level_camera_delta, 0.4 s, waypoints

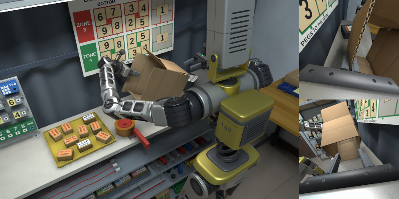R 215 693 1300, -88 12 -47, -47 0 88, 56. L -91 667 1176, 71 54 45, 53 0 -85, 3. Base. Camera 890, -2 59 81, 100 3 0

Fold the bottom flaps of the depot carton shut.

R499501500 L510475505486500523501 B500500500
